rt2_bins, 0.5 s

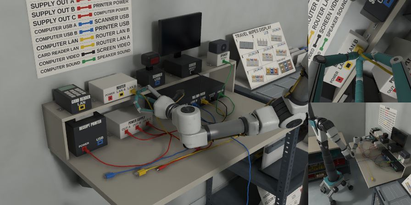R 665 -337 1036, 85 -52 -6, -6 0 -100, 1, tips 0 -9 201, 3 3 198, -7 3 199. Base. Camera 107 860 1621, 35 -84 -42, -93 -38 -1

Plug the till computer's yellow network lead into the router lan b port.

0 128 128 128 128 128 128 225 128 115 129 136 133 129 121 132 129 128 128 128
